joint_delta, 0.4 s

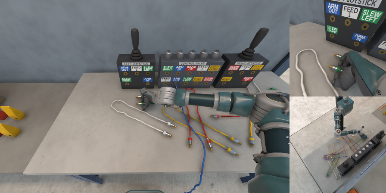R joints 81 42 -101 108 -135 41 -89, 548 16 1, -6 47 -88, 100 10 -2, 12, tips 17 28 106, 17 67 107, 7 43 74, -10 40 66, -21 39 59. Torso joints 659. Base. Head 0 47. Camera 134 -3 520, 68 0 -73, 0 -100 0

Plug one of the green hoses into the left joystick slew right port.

R491499501499485500508499t500500500i500500500m500500500r500500500l500500500 B500500500
